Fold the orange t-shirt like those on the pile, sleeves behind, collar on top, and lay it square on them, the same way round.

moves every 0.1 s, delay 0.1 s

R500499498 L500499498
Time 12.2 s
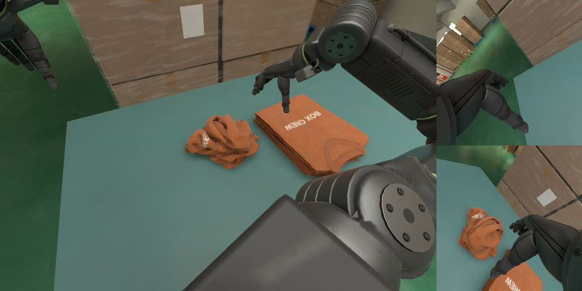C550 R534571350500600500436500577081t513490603i518589604m503590605r489590602l476588586e608559299 L418546337500600500564500423081t513510603i518411604m503410605r489410602l476412586e415502244 E460550

E510505
E535517
E566532
E587543
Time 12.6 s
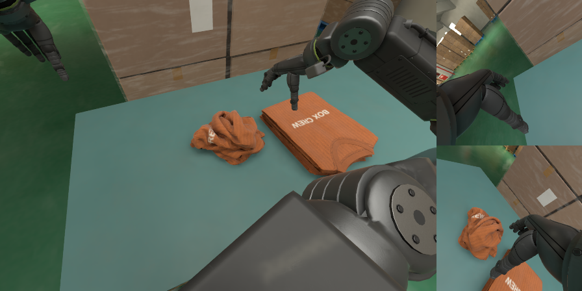C552 R542571348500600500441500581081t513490603i518589604m503590605r489590602l476588586e613559292 L426545343500600500559500419081t513510603i518411604m503410605r489410602l476412586e417502251 E464552

E588543
E565532
hold
hold
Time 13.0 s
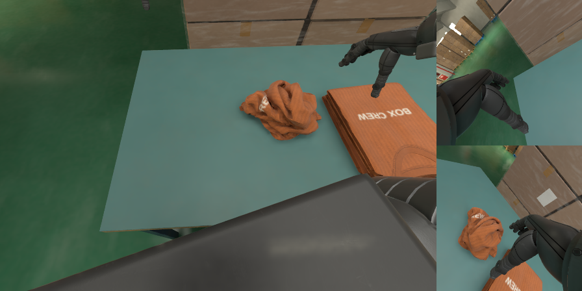C562 R578568331500600500471500596081t513490603i518589604m503590605r489590602l476588586e626556255 L466543364500600500529500404081t513510603i518411604m503410605r489410602l476412586e427499280 E483561

hold
hold
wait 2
R505504506t500501500i500499500m500499500r500499500l500499500
R511510514t500505502i500497501r500496500l500497502e499506506
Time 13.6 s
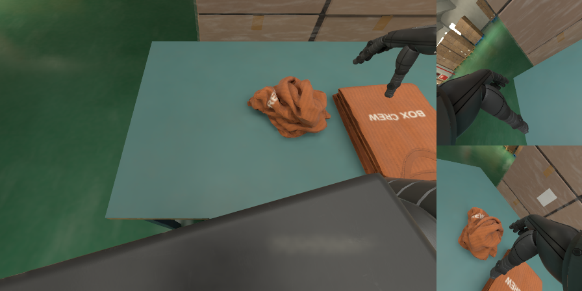C563 R581568329500600500474500597081t513490603i518589604m503590605r489590602l476588586e627556251 L470542366500600500526500403081t513510603i518411604m503410605r489410602l476412586e429499283 E485562

R518520524t500518504i500491503m500494501e498513511
R522527531t500505501i500495501m500495500r500496500e498516512
R523533533m500496500r500496500l500497501e498514511
R521535532t500497498i500499499m500496499r500495500l500496502e498511511
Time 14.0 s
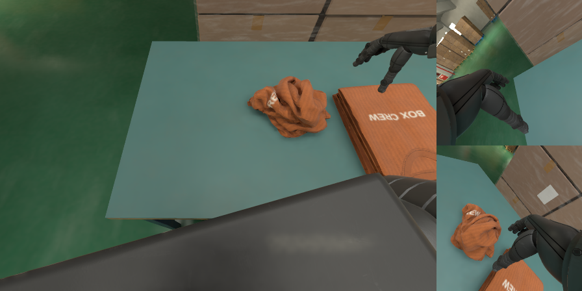C563 R586573336500600500474500597070t512501606i518582606m503585606r490586602l476585587e626559254 L470542366500600500526500403081t513510603i518411604m503410605r489410602l476412586e429499283 E485562

R518538528t500500499i500498499m500496500r500496500l500498501e498510509
R514539524i500497500m500495500r500495500l500498501e498510508
R510542520t500502499i500496500m500495500e497511508
R507544517t500504500i500495500m500495500r500495500l500498501e497512506
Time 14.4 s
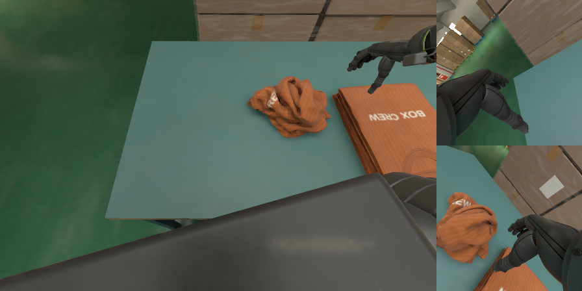C563 R593586346500600499474501596069t513498605i518580605m503580605r490580602l476582589e625562257 L470542365500600500526500403081t513510603i518411604m503410605r489410602l476412586e429499283 E485562

R504547514t500505500l500497501
R503548511t500508500i500497500m500498500r500497500l501495502
R501542508t500501500m500498500l501500500
R500533504t500506500i500496500m500497500l500498501
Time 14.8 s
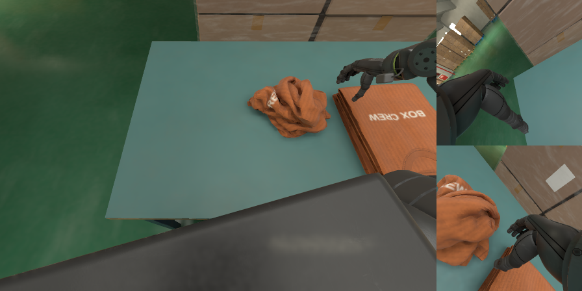C563 R595603352500600499474501596059t513504605i518575605m503575605r490575602l477578591e624565259 L470542365500600500526500403081t513510603i518411604m503410605r489410602l476412586e429499283 E485562

R499520502t500499500i500499500m500499500
hold
Rt500498500
Ri500501500
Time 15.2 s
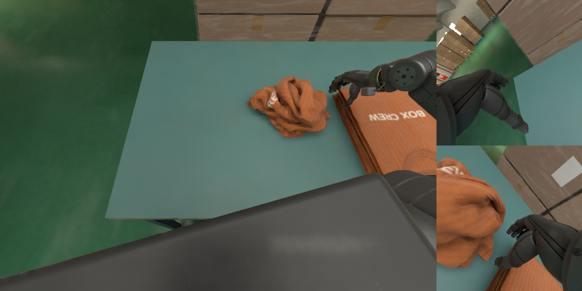C563 R595612354500600500474500596055t513506605i518573605m503574605r490574602l477576591e624565260 L470542365500600500526500403081t513510603i518411604m503410605r489410602l476412586e429499283 E485562

hold
hold
hold
R499498498
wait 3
R499504498
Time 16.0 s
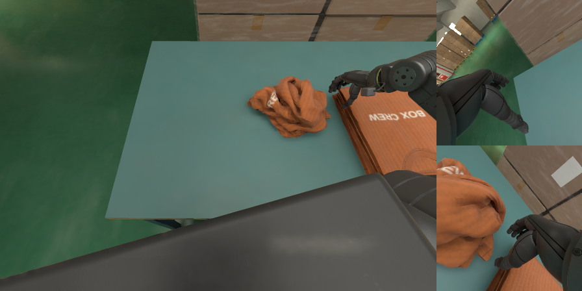C563 R595611354500600500474500596056t513505605i518573605m503574605r490574602l476576591e624566260 L470542365500600500526500403081t513510603i518411604m503410605r489410602l476412586e429499283 E485562

R498509498
R498517498
R497522499
R498526499
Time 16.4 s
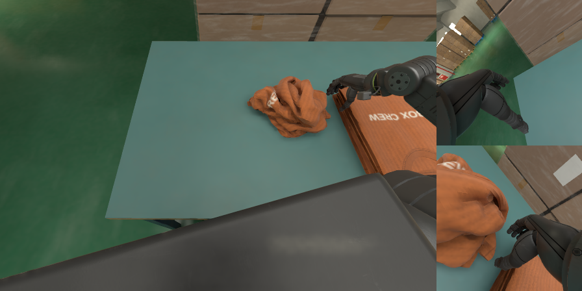C563 R594615353500600500474500596056t513505605i518573605m503574605r490574602l477576591e624566260 L470542365500600500526500403081t513510603i518411604m503410605r489410602l476412586e429499283 E485562

R497527499501501500500e500497506
R498523498e500496506
R498517498
R499509498
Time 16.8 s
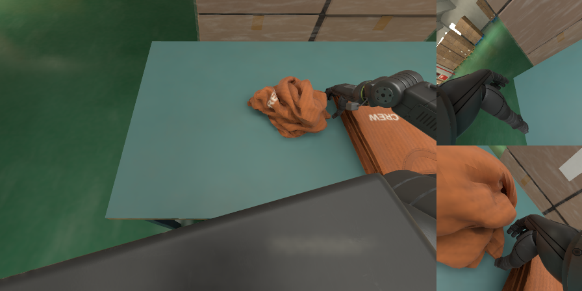C563 R594625353500600500474500597056t513505605i518573605m503574605r490574602l477576591e624565262 L470542365500600500526500403081t513510603i518411604m503410605r489410602l476412586e429499283 E485562

R499504499500500500500
hold
hold
hold
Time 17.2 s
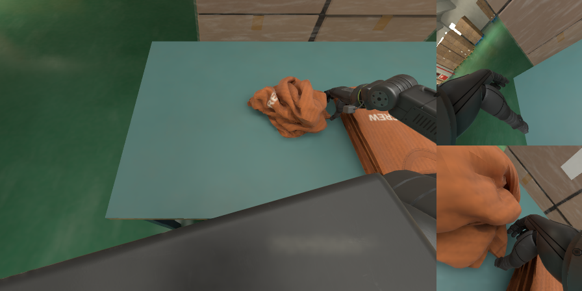C563 R594627354500600500474500597056t513505605i518573605m503574605r490574602l477576591e624565262 L470542365500600500526500403081t513510603i518411604m503410605r489410602l476412586e429499283 E485562

R499500498
R499502498
R499504499
R500505499
R500505499
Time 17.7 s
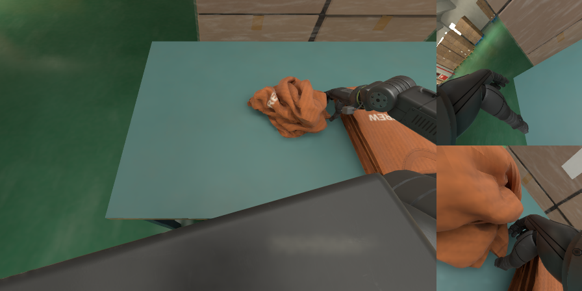C563 R593628353500600500474500597056t513505605i518573605m503574605r490574602l477576591e624565263 L470542365500600500526500403081t513510603i518411604m503410605r489410602l476412586e429499283 E485562

R500505499
R499506499
R499506499
R499505499
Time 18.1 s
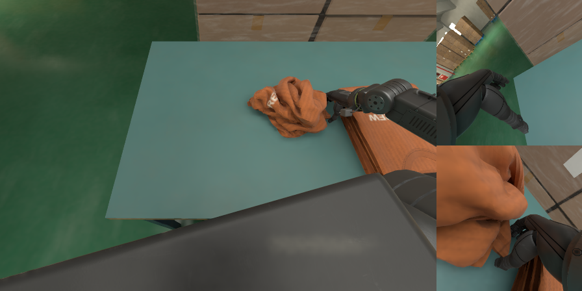C563 R594630354500600500474500597056t513505605i518573605m503574605r490574602l477576591e624565263 L470542365500600500526500403081t513510603i518411604m503410605r489410602l476412586e429499283 E485562

R500506498
R500499499
hold
R500499499
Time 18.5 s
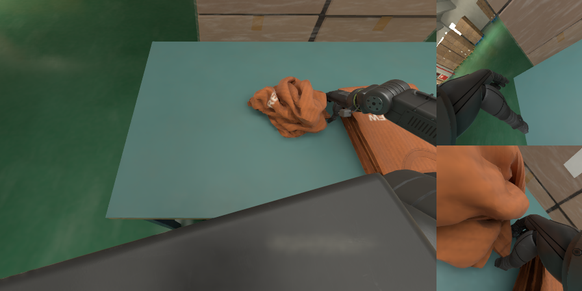C563 R594631354500600500474500597056t512505605i518574605m503574605r490574602l477576591e624564265 L470542366500600500526500403081t513510603i518411604m503410605r489410602l476412586e429499283 E485562

hold
hold
hold
Rt500503500i500497500m500497500r500497500l500497500
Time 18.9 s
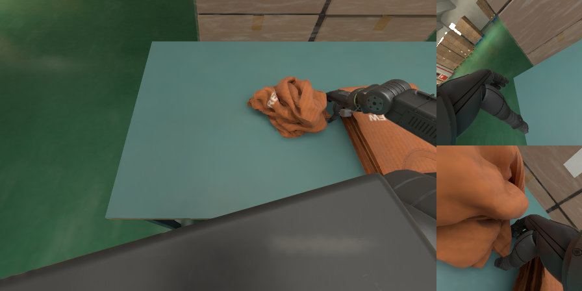C563 R594630354500600500474500597056t512505605i518574605m503574605r490574602l477576591e624565264 L470542365500600500526500403081t513510603i518411604m503410605r489410602l476412586e429499283 E485562

Rt500505500m500498500
Rt501516499i500492500m500495500
Rt501521497i500490499m500494499
R499500498t501516497i500491499m500493499r500496500l500498500
